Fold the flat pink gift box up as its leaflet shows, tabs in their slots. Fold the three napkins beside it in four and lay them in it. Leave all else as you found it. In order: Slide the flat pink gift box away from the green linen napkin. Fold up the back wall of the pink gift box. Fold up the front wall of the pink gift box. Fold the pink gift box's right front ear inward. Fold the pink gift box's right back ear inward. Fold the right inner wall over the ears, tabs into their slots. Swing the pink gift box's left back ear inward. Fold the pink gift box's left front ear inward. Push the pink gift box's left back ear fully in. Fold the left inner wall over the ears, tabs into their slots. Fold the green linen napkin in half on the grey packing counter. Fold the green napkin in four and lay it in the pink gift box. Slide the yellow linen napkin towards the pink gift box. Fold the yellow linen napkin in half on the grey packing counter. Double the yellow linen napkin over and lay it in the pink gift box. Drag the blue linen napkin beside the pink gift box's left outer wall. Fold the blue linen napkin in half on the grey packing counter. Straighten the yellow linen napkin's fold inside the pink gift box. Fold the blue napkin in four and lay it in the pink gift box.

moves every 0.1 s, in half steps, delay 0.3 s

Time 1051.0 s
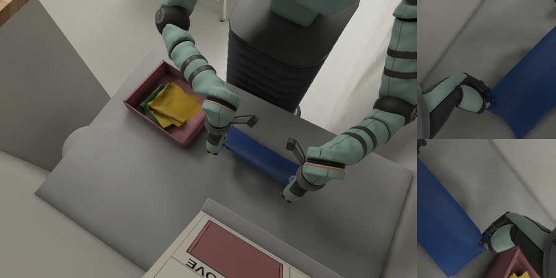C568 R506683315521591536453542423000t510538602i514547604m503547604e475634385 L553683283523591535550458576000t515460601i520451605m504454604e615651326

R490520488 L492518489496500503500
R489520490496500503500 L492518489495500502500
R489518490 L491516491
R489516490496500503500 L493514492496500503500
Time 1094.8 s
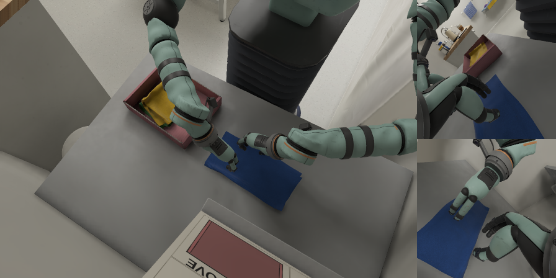C568 R510679300500600501574500433035t512515604i518563606m503563606e472628383 L532686310499600500588501453035t512484604i518437605m503436605e623629307

R530516484499502502500
R527518486
R526520488
R522520491
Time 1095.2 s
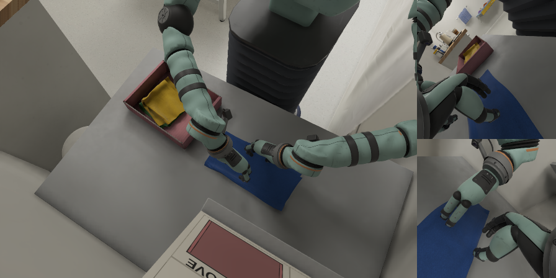C568 R519683295500600501573500432035t512515604i518563606m503563606e481628378 L536690308500600500585500448035t512484604i518437605m503436605e623629308

R519518494e528490485
R511510496e516488490
hold
R500496504
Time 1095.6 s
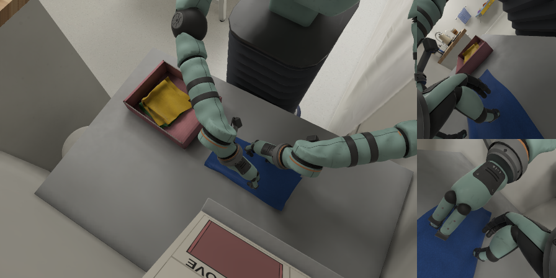C568 R524689292500600501573500431035t512515604i518563606m503563606e489627374 L536690308500600500585500448035t512484604i518437605m503436605e623629308

hold
hold
hold
R498496504
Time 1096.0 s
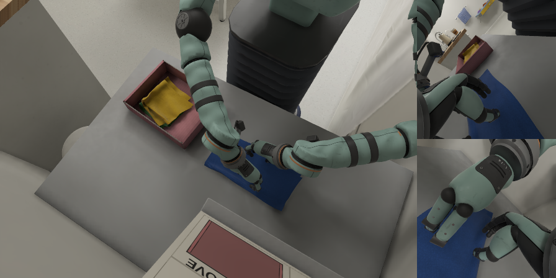C568 R525690291500600500573500431035t512515604i518563606m503563606e490627374 L536690308500600500585500448035t512484604i518437605m503436605e623629308

R497494505 L498498504
hold
hold
hold
R497508505 L497508505
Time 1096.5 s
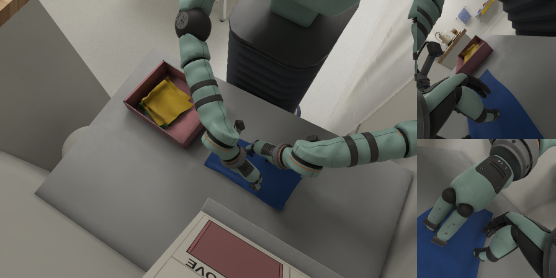C568 R525689291500600500573500431035t512515604i518563606m503563606e489627374 L536690308500600500585500448035t512484604i518437605m503436605e623629308

R496518509 L494518508
R496518509e504500500 L495518506
R497514505e504494495 L498514504
R498510504e510496494 L499512502
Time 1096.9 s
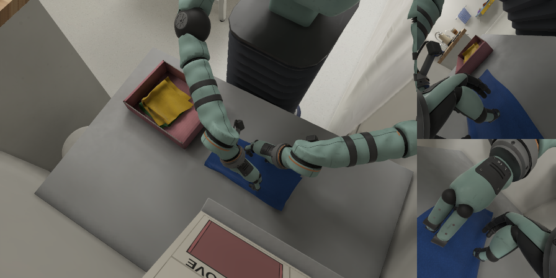C568 R524691292500600500573500431035t512515604i518563606m503563606e490628374 L535691308500600500585500448035t512484604i518437605m503436605e622630308

R501508503e512498495 L499510502
R501506503e511496496 L499506502
R500504504e509496495 L501504503
L501504503
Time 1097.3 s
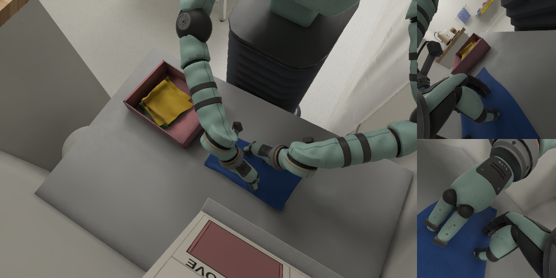C568 R524695292500600500573500431035t512515604i518563606m503563606e491627374 L535695308500600500585500448035t512484604i518437605m503436605e621632309

Rm501501500
R499502502500500500500 Li500499500m500499500
Rt501500500i500499500m501500500 Lt501498500i500501500m500501500
Rt501508499i500495499m500498499 Lt501493500i500504500m500502500
